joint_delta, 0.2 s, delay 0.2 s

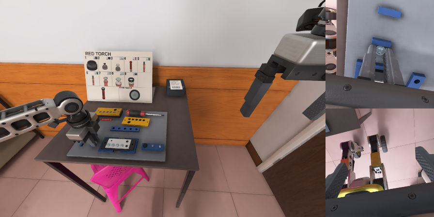R joints 129 57 -92 123 -55 103 -110, 301 -205 313, 0 0 -100, 0 -100 0, 110. L joints 52 67 -63 112 74 -88 132, 386 311 31, 0 0 -100, 100 0 0, 14. Torso joints 379. Base. Camera 124 5 461, 75 5 -66, 6 -100 0

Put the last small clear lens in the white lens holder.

R499500499501499499500500 L551508502522539459514495 T501 B500500500
